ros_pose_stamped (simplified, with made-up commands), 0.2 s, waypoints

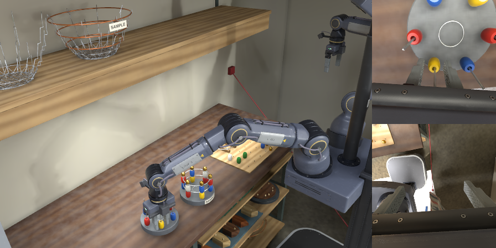R 278 -375 378, 0 0 -100, 0 -100 0, 110. L 343 742 50, 0 0 -100, -12 -99 0, 35. Base. Camera -429 1287 993, 65 -59 -48, -69 -73 -4
right_pose: {position: {x: 0.2785, y: -0.3749, z: 0.3778}, orientation: {x: 1.000, y: 0.000, z: -0.001, w: 0.001}}
right_gripper: {position: 0.1100}
left_pose: {position: {x: 0.3435, y: 0.7422, z: 0.0502}, orientation: {x: -0.998, y: 0.059, z: -0.001, w: 0.001}}
left_gripper: {position: 0.0355}
base: {forward: 0.0000, left: 0.0000, turn_left: 0.000}

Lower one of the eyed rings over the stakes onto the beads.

right_pose: {position: {x: 0.2784, y: -0.3752, z: 0.3777}, orientation: {x: 1.000, y: 0.000, z: 0.000, w: 0.000}}
left_pose: {position: {x: 0.3435, y: 0.7394, z: 0.0502}, orientation: {x: -0.998, y: 0.059, z: 0.000, w: 0.000}}
base: {forward: 0.0000, left: 0.0001, turn_left: 0.000}
